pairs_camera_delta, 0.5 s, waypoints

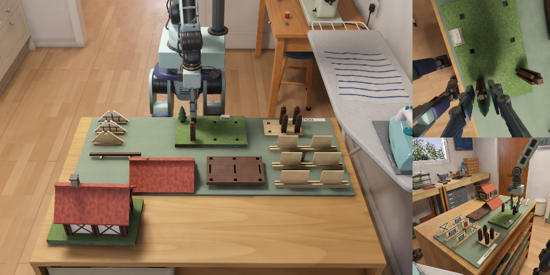R -47 -106 1609, 1 76 65, -1 65 -76, 32. Base. Camera 1069, 0 -75 -66

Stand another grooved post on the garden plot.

position x=+0 y=-28 z=-25 rotation rx=+0.0 ry=+0.0 rz=-0.1
